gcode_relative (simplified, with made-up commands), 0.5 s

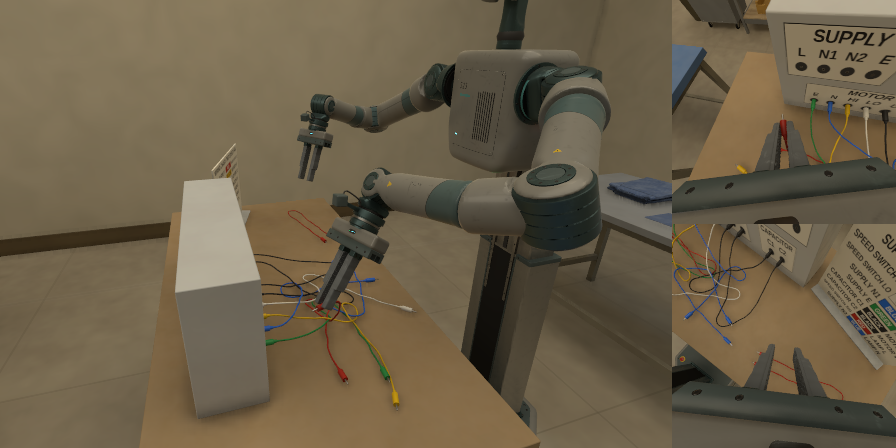R 492 -419 245, 30 17 -94, 49 -87 0, 34. L 628 261 185, 54 20 -82, 34 -94 -1, 11. Base. Camera 826 901 646, -30 -87 -40, -95 32 1

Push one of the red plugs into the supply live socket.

T1 G91 G1 X-0.3 Y0.3 Z0.3
T2 G91 G1 X43.7 Y-3.3 Z18.0 A0.0 B-0.1 C-15.7 S0.4
